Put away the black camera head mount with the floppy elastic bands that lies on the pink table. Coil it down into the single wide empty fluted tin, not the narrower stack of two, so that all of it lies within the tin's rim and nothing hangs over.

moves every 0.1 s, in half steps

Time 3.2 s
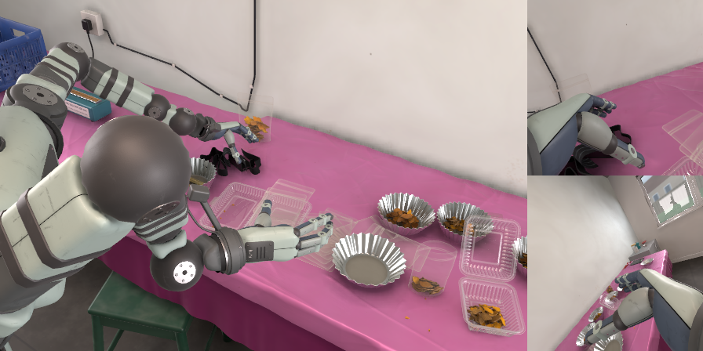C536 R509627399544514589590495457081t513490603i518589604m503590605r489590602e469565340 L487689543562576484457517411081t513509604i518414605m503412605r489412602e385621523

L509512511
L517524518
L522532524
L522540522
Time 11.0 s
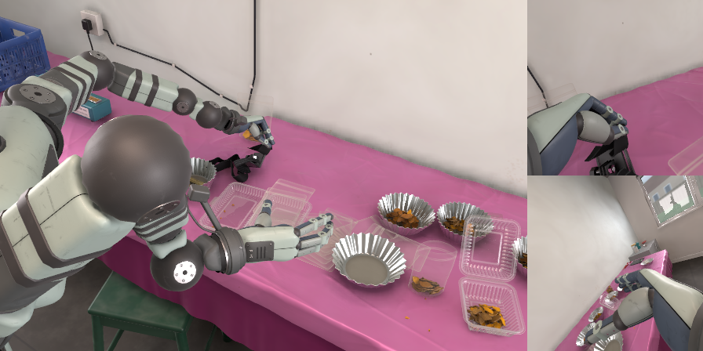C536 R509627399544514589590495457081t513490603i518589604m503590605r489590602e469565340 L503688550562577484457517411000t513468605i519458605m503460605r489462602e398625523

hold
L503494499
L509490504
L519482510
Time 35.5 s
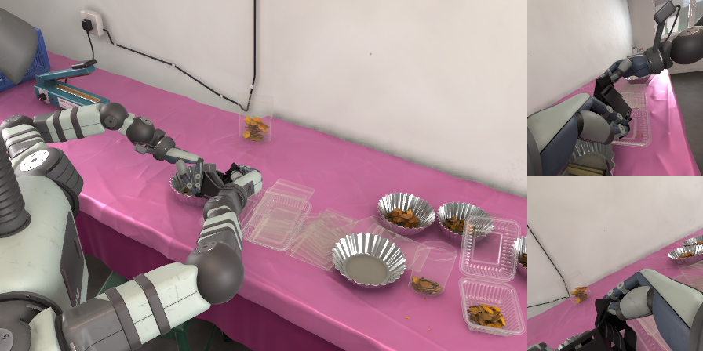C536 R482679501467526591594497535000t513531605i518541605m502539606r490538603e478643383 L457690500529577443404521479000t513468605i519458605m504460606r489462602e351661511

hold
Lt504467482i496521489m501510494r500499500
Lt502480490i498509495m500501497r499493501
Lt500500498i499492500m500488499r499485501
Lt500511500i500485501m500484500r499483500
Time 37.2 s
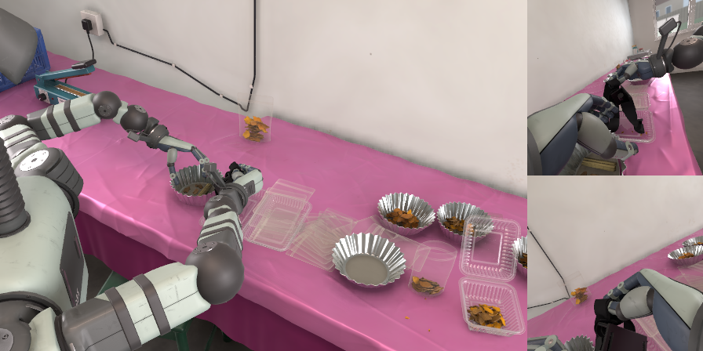C536 R483678501467526591594497535000t513531605i518541605m502539606r490538603e478643383 L453684505528578444404520480061t512497604i518424605m503424605r489423603e350660510

L488482521516510501500
L493490522521514502500
L496496521526518500500
L498498521529520500500
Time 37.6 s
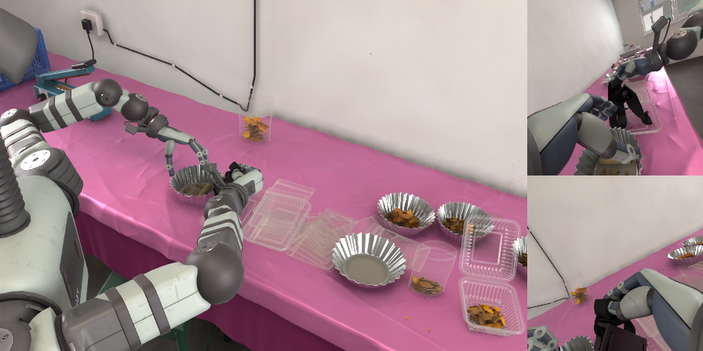C536 R483678501467526591594497535000t513531605i518541605m502539606r490538603e478643383 L451682510522586453403522493068t512501604i518421605m503420605r489420603e352657512

L500500519531520501500
L500500519531520501500
L500500519531520501500
L500502519531520501500
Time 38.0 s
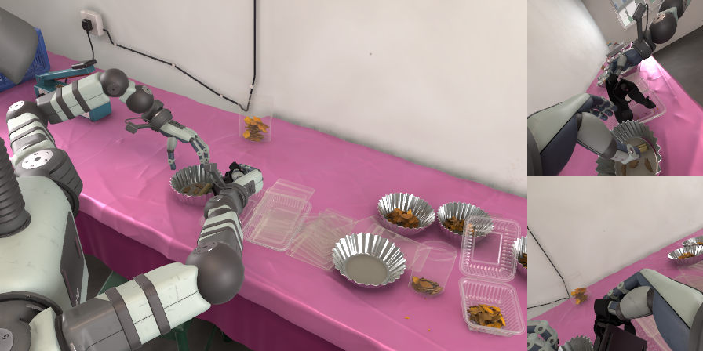C536 R483678501467526591594497535000t513531605i518541605m502539606r490538603e478643383 L451683516516594471403521512068t512501604i518421605m503420605r489420603e357653515

L500504519529520503500
L501508517527522506500
L502512516525522509500
L503518514522520514500
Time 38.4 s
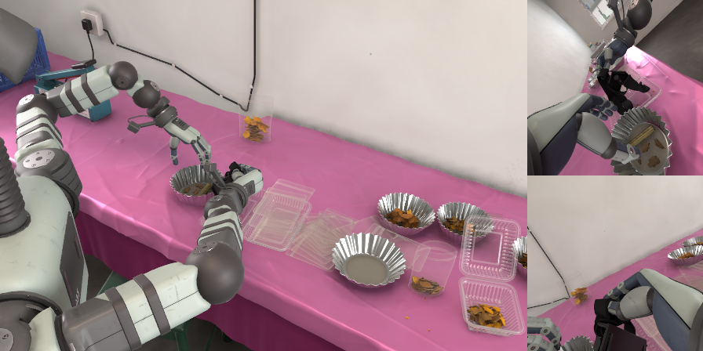C536 R483678501467526591594497535000t513531605i518541605m502539606r490538603e478643383 L451685520509599489406512531068t512501604i518421605m503420605r489420603e363650518

L502524511520520518500
L503524509518518517500
L503520507514514514500
L501512503509510511500
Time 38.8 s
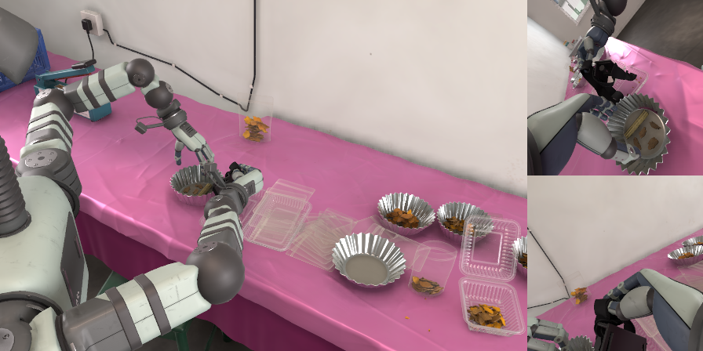C536 R483679501467526591594497535000t513531605i518541605m502539606r490538603e478643383 L452691523496600501410496544068t512501604i518421605m503420605r489420603e372648521

L500506500504506508500
hold
hold
hold
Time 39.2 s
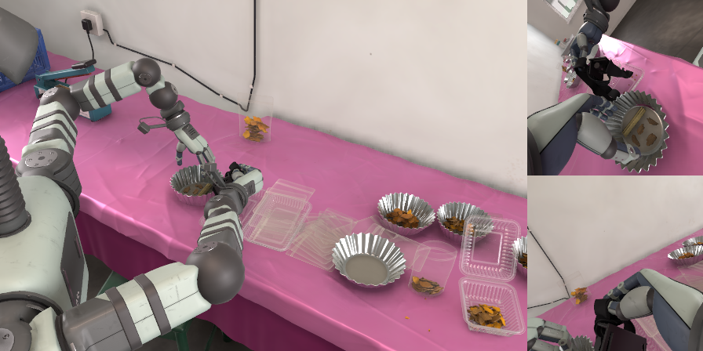C536 R483678501467526591594497535000t513531605i518541605m502539606r490538603e478643383 L452692524493600503412492546068t512501604i518421605m503420605r489420603e374648522

hold
hold
L501504496501498498500t500498500i500501500m500501500
L501512491501496498500t500494500i500505500m500505500r500503500
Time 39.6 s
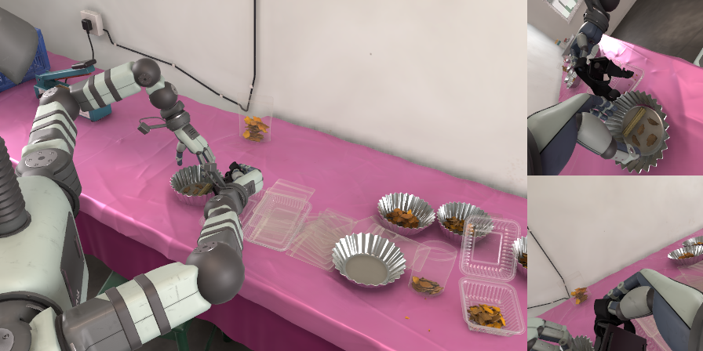C536 R483678501467526591594497535000t513531605i518541605m502539606r490538603e478643383 L452692523493600503411492546068t512501604i518421605m503420605r489420603e374648522

L502520487500492500500i500506500r500504500
L503528485498490499500i500502500m500501500r500505500
L503534485499490497500t501485500i500508500m500504500
L503534485501490498500t500499500i500501500m500502500
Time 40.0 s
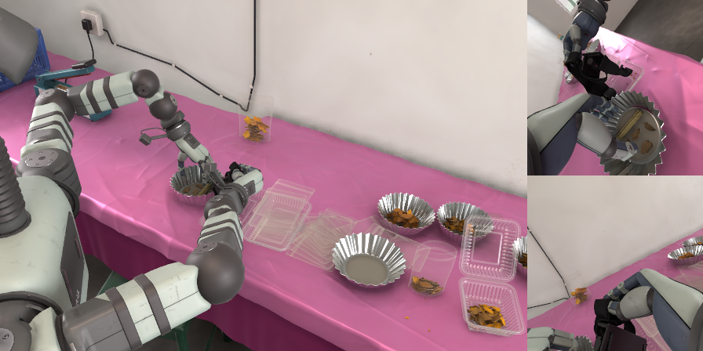C536 R483678501467526591594497535000t513531605i518541605m502539606r490538603e478643383 L453698521494600503409493540055t513493604i517426605m503424605r489425603e371649521

L502532489
L500530493
L498526496
L498522499
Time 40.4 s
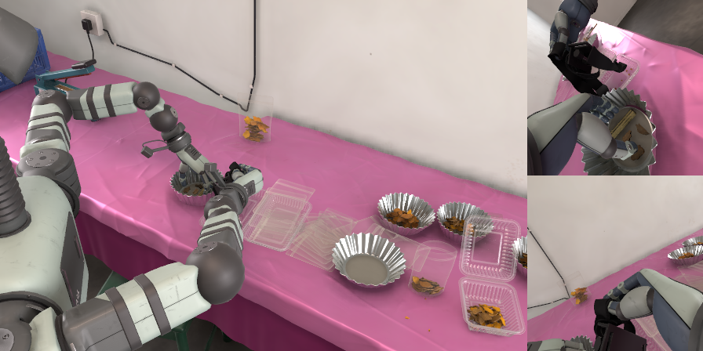C536 R483678501467526591594497535000t513531605i518541605m502539606r490538603e478643383 L453705520494600503408493537055t512494604i518427605m503426605r489425603e370649521

L498518499
L499512497
L498506496
L498502496
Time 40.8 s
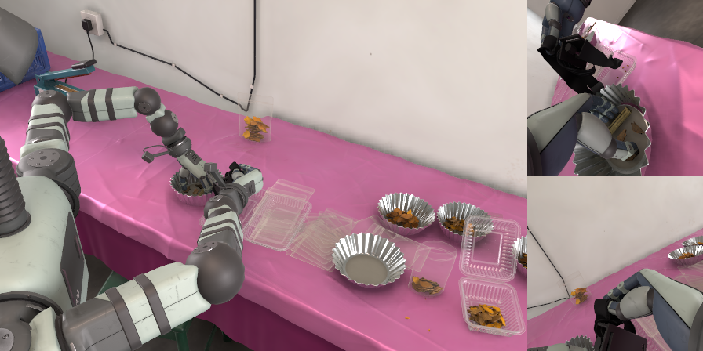C536 R483678501467526591594497535000t513531605i518541605m502539606r490538603e478643383 L453708520494600503408493537055t512494604i518427605m503426605r489425603e370650520

hold
hold
hold
R501496496 L500500500
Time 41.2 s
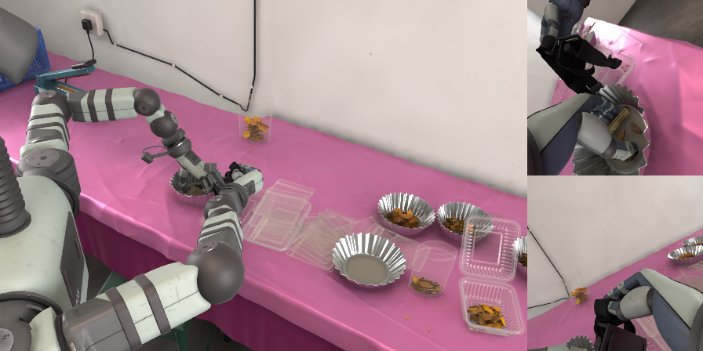C536 R483678501467526591594497535000t513531605i518541605m502539606r490538603e478643383 L453709520494600503408493537055t512494604i518427605m503426605r489425603e370650520

R502492494
R506488492 L499502497500498500500
R508484491
R511482491 L498502499500500500500
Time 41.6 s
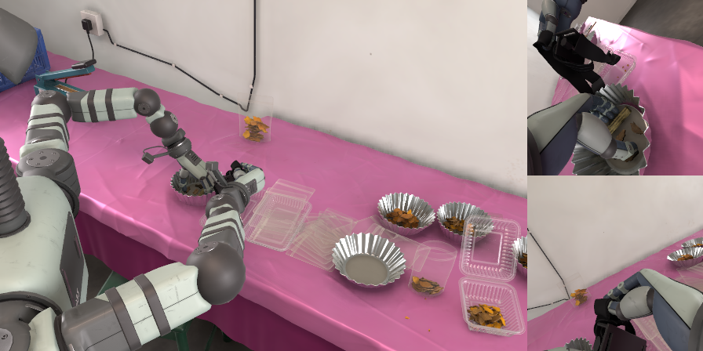C536 R484676500467525591594497535000t513531605i518541605m502539606r490538603e479642382 L453709520494600503407493537055t512494604i518427605m503427605r489425603e370650520

R512482489
R510484488
R508484491 Li500499500
R506486494 Lm500499501
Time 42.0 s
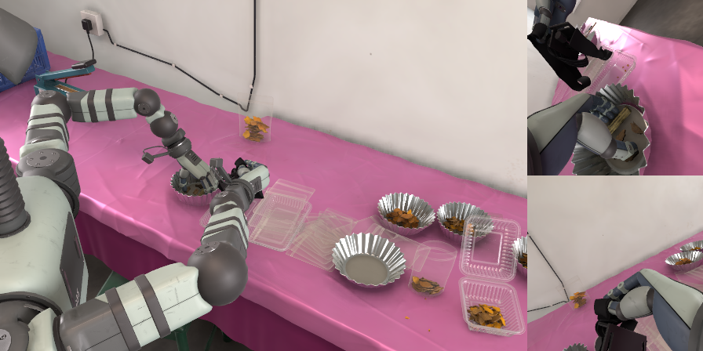C536 R487673498467526591594497535000t513531605i518541605m502539606r490538603e480639380 L453709520494600503407494537055t512494604i518427605m503427605r489425603e370650520

R504490493
hold
hold
R498498499 Lm500498501
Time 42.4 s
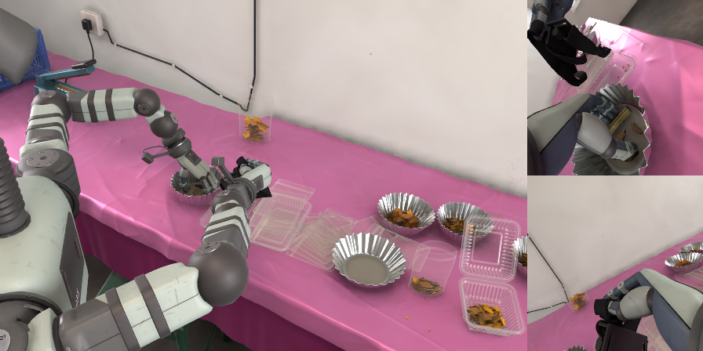C536 R487672498467526591594497535000t513531605i518541605m502539606r490538603e480639379 L454709520494600503407494537055t512495604i518426605m504427605r489425603e370650520

hold
hold
hold
hold
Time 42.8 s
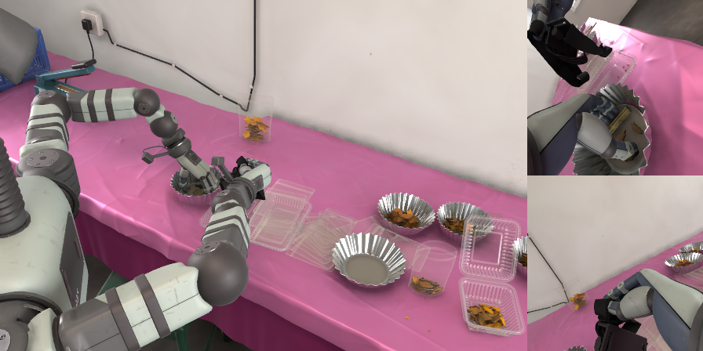C536 R487672498467526591594497535000t513531605i518541605m502539606r490538603e480639379 L453709520494600503407494537055t512495604i518426605m504427605r489425603e370650520

hold
Lm499497500
hold
hold
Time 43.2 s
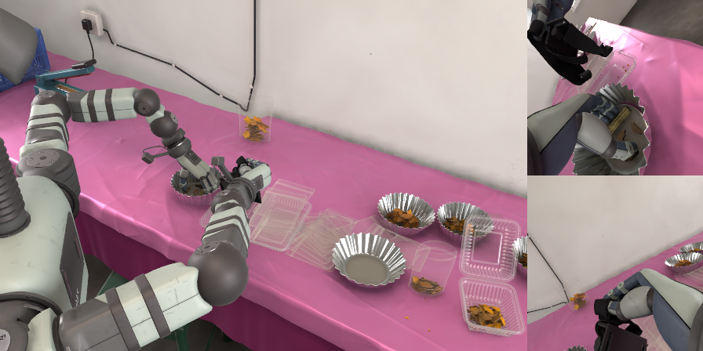C536 R487672498467526591594497535000t513531605i518541605m502539606r490538603e480639379 L453709520494600503407494537056t512495604i518426605m503427605r489425603e369650520

hold
hold
Lm500498501
hold
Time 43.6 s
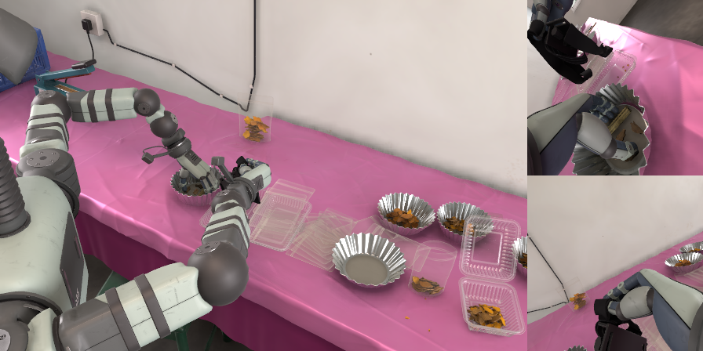C536 R487672498467526591594497535000t513531605i518541605m502539606r490538603e480639379 L453709520494600503407494537056t512495604i518426605m503426605r489425603e369650520

hold
hold
hold
hold
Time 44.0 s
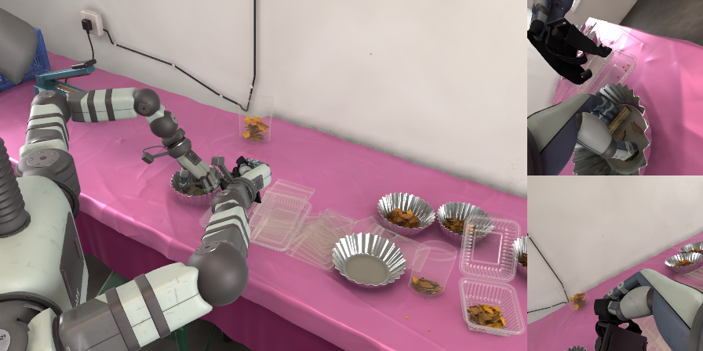C536 R487672498467526591594497535000t513531605i518541605m502539606r490538603e480639379 L453709520494600503407494537056t512495604i518426605m503426605r489425603e369650520

hold
Lm500499501
hold
hold
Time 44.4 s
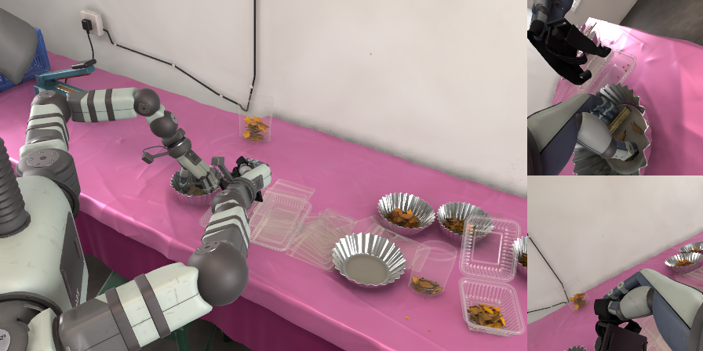C536 R487672498467526591594497535000t513531605i518541605m502539606r490538603e480639379 L454709520495600503407494537056t512495604i518426605m503426605r489425603e369650520

hold
hold
hold
hold
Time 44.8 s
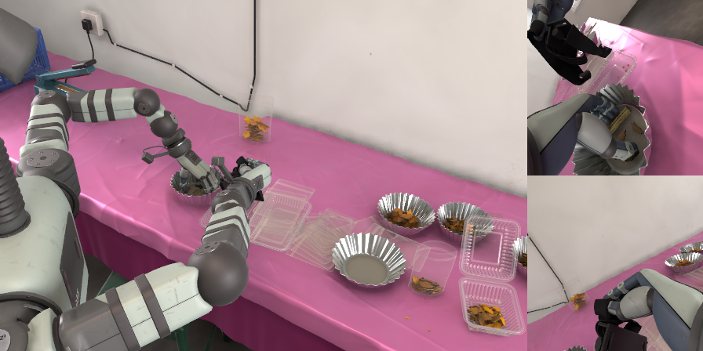C536 R487672498467526591594497535000t513531605i518541605m502539606r490538603e480639379 L454709520495600503407494537056t512495604i518426605m503426605r489425603e369650520

hold
hold
hold
Lm500499500
